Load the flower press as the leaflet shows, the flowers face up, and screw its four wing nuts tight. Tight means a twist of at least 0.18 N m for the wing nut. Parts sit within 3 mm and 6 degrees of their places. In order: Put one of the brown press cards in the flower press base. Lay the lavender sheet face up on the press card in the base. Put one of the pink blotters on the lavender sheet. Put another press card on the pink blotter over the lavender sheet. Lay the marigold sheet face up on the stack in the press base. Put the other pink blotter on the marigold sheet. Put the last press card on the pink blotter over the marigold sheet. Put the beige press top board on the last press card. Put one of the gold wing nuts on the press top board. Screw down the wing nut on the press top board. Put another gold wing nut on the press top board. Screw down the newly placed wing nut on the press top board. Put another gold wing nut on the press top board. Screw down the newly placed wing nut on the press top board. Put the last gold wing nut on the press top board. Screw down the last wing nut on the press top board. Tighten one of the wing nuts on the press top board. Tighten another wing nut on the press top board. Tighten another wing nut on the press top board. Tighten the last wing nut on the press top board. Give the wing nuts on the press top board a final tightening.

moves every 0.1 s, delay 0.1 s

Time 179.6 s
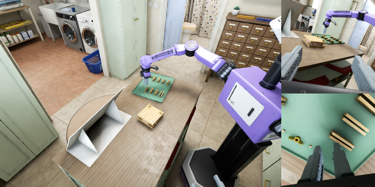C542 R507704507501600500541499409023e588628509 L564677307472494596595487527094e649633263

R497507537501441500500
R497504520501458500500
R498501508501478501500
hold
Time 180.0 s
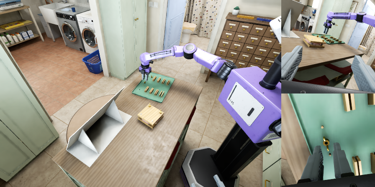C542 R507707522501600500590499456023e587632508 L564677308472494596595487527094e649633263

hold
hold
R499505501500501500495
R499510501500501499494
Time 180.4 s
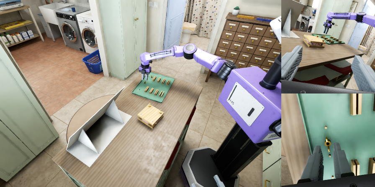C542 R506707522500600500592500461023e587632508 L564677307472494596595487527094e649633263

R499514500
R500514499
R500512500
R501511500
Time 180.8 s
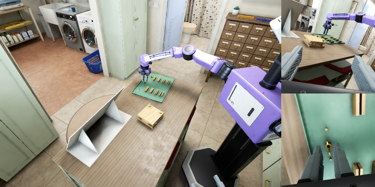C542 R506711522501600500592499461023e585634507 L564677307472494596595487527094e649633263

hold
hold
hold
R500500500500500500484
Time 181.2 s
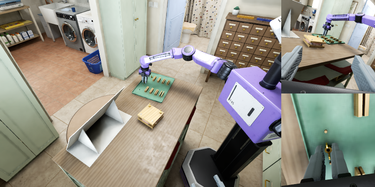C542 R506714522501600500592499461017e585635507 L564677307472494596595487527094e649633263

hold
hold
hold
R500489500
R500476499500498500500
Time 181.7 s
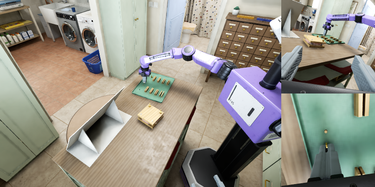C542 R506714522501600500592499461003e585635506 L564677307472494596595487527094e649633263

R500463492500488500500e509489507
R502460482500477500500
R504466465500468500500
R505474451500466500500
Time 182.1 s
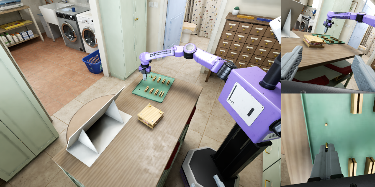C542 R506702519500600500597500476003e589630510 L564677307472494596595487527094e649634263

R505482440500465500500
R505486437499465499500
R506488435499465499500e498495497
R506489436499465499500
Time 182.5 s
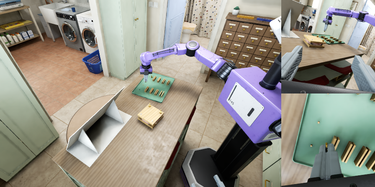C542 R508696501500600501599500513003e590628510 L564677307472494596595487527094e649634262

R506490435500466500500
R506491435500465500500
R506492435500465500500
R506494435499465499500e484495483
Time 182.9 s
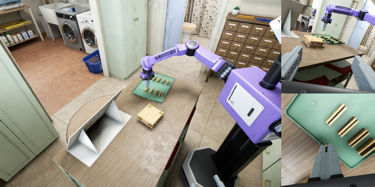C542 R510692479500600501585500552003e588625508 L564677308472494596595487527094e649634262

R506496435499466499500
R506497435499466500500
R506499435499466500500
R506499435500466500500
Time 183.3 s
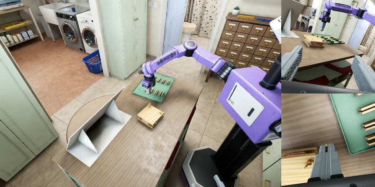C542 R512690453500600500552500586003e580623499 L564677307472494596595487527094e649634262

R506501435500466500500e478501469
R506502435499466501500
R506504435499466500500
R506504436499466500500
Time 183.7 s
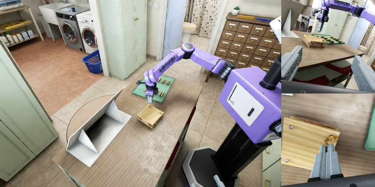C542 R514691433500600501517499598003e574622490 L564677307472494596595487527094e649633263

R505506438500466500500
R505510443499466501500e484511463
R504514457499465501500e488515473
R502517474499467500500e492518484
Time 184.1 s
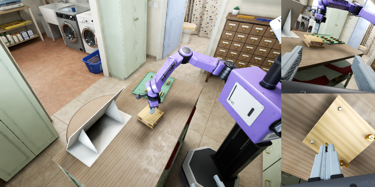C542 R516694409500600501471500596003e567625473 L564677307472494596595487527094e649634262

R500513490500477500500
R500507498
hold
hold
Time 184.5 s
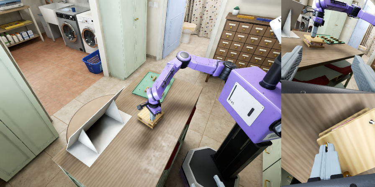C542 R517698405500600500447500585003e566628471 L564677308472494596595487527094e649633263

hold
R500503500499500500500
R500506500
R500508501
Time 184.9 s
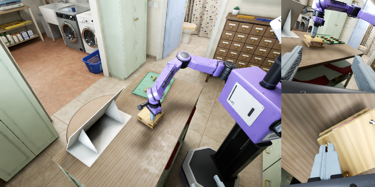C542 R517698405500600500448500585003e566628471 L564677307472494596595487527094e649633263

R500507501
R500507500
R500506500500504500500
R500504500500523500500
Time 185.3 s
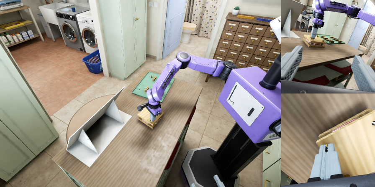C542 R517700405500600500447501585003e565630472 L564677307472494596595487527094e649633263

R500501500500545500500e501492498
R500501499500562500500
R500501499500567499500
R500501499500568499500e502484493
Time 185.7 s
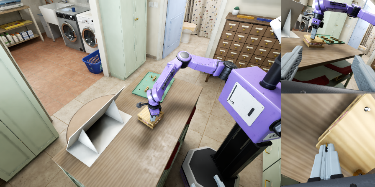C542 R517701405500600499487501599003e566627471 L564677307472494596595487527094e649633263

R500501499500568499500
R500501499500568499500
R500501499500568499500e502485490
R500501499500568499500
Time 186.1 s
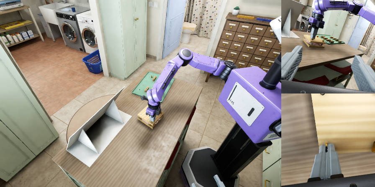C542 R517701405500600499564500577003e566621468 L564677307472494596595487527094e649633263

R500501499500568499500
R499501499500568500500e504484488
R499501499500568500500
R499501500500568500500
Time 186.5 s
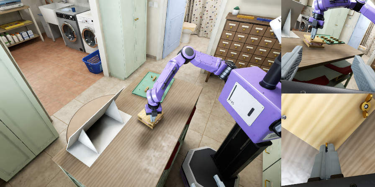C542 R517701405500600500600500505003e567615464 L564677308472494596595487527094e649633263

R499501500500568500500e505484486
R499501500500568500500
R499501500500568500500
R499501500499568500500
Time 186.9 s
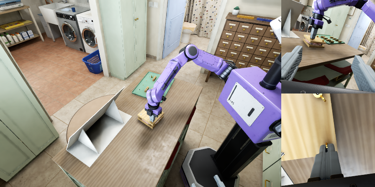C542 R517701405500600500564500423003e570608457 L564677307472494596595487527094e649633262

R499501500500568500500e507486481
R499501500500568500500
R499501500500568499500
R500500501500568499500
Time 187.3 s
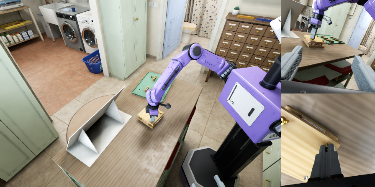C542 R517701405500600500497500400003e572605452 L564677307472494596595487527094e649633263

R500500501500568500500e509490478
R500500501500568500500
R500500501500568500500
R500500501500568500500
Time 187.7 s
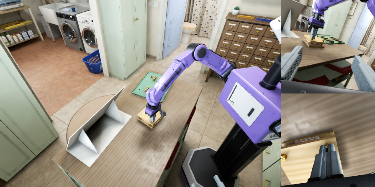C542 R517701405500600499418500442003e576600442 L564677307472494596595487527094e649634262

R500500501500564500540
R500500501500545500500
R500500500500523500500
Re499500501
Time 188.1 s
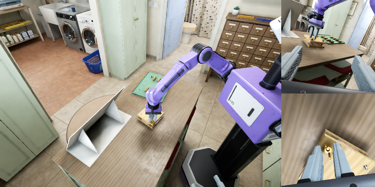C542 R517701405500600499400500504038e579599436 L564677307472494596595487527094e649634262

R500500500500497500500
R500500500500476500500
R500500500500454500500
R500500500500437500500
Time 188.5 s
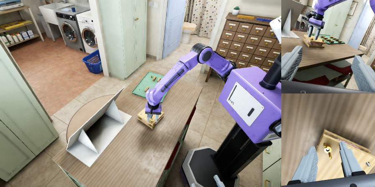C542 R517701405500600500400500496043e577599438 L564677307472494596595487527094e649633262

R500500500500432500500e490507525
R500500500500431500500
R500500500500431500500
R500500500500431500500
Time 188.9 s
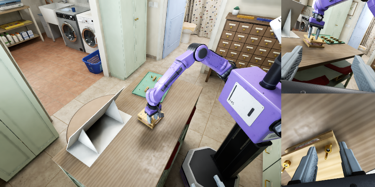C542 R517701405500600500435500424043e574602447 L564677307472494596595487527094e649633263

R500500500500431501500e491512523
R500500500500431500500
R500501500500431500500
R500500500500431500500e492517521
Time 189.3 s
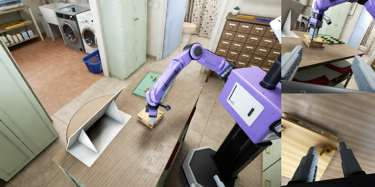C542 R517701405500600500502500400043e572605453 L564677307472494596595487527094e649633263

R500500500499431500500
R501500500500431500500
R501500500500431500500e494517517
R501500500500431501500
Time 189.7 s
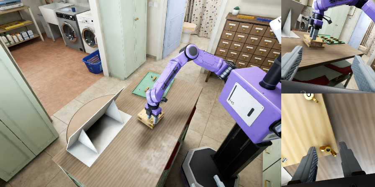C542 R516701405501600499576499435043e569611460 L564677307472494596595487527094e649634262

R500500500499432500500
R500501500500432500500e496518513
R500501500500431500500
R500500500500431501500
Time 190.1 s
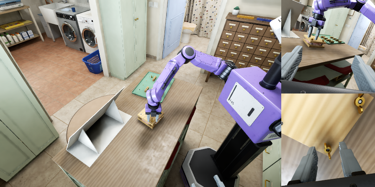C542 R517701405501600499599499512043e567616465 L564677307472494596595487527094e649633262

R500500500500431501500e497518511
R501500500500431501500
R501500500500431500500
R500500500500431500500e499517509
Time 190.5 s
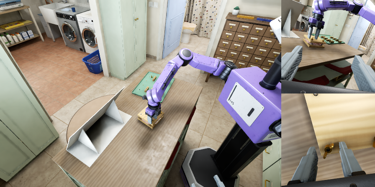C542 R517701404500600500557500582043e566623468 L564677307472494596595487527094e649634262

R499500500500431500500
R500501501500431500500
R500500501499431500500e499515506
R500500501499431500500
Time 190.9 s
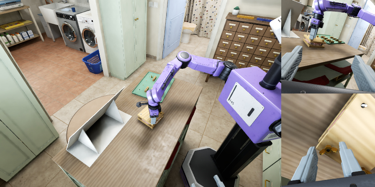C542 R517701405500600500467500594043e565629471 L564677307472494596595487527094e649634262

R500500500499433500500e499518505
R500500499500438501500
R500500500500444501500
R500500500500454501500e499521503
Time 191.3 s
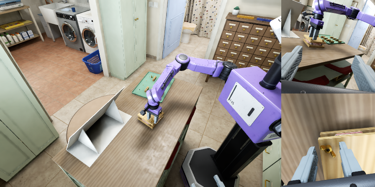C542 R517701405500600499410500543043e565635472 L564677307472494596595487527094e649633263

R501500500500471500500
R500501500500487500500
R500500500
hold
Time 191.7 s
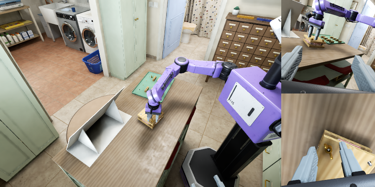C542 R517701405500600499401500511043e565639473 L564677307472494596595487527094e649633263

R501500500500500500500
R500500500500500500460
R500500501500500500460
R500500500500500500475
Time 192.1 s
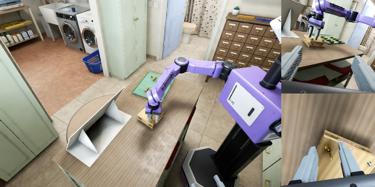C542 R517701405500600499401500510025e565639473 L564677307472494596595487527094e649633263

hold
R500500500500507500500
R500500500500528500500e499497498
R500500500500550499500
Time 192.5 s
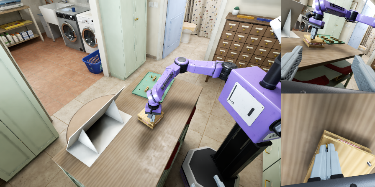C542 R517701405500600499401500511003e565639473 L564677307472494596595487527094e649633263

R500500500500564499500
R500500500500568499500e501486499
R500500500501569500500
R500500500501569500500e500488496
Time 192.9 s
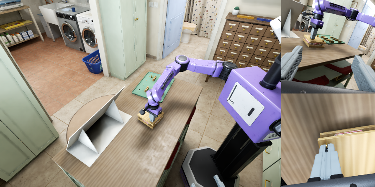C542 R517701405500600499429501570003e565635473 L564677307472494596595487527094e649633263

R500500500501569499500
R500500500500569499500
R500500500500569499500e501485495
R500500500500569499500
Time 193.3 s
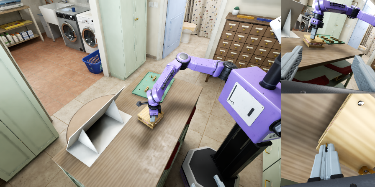C542 R517701405500600499515501599003e565629471 L564677307472494596595487527094e649634262

R500500500500569499500
R500500500500569499500e502484494
R500500500500569499500
R500500500500569499500e503484493
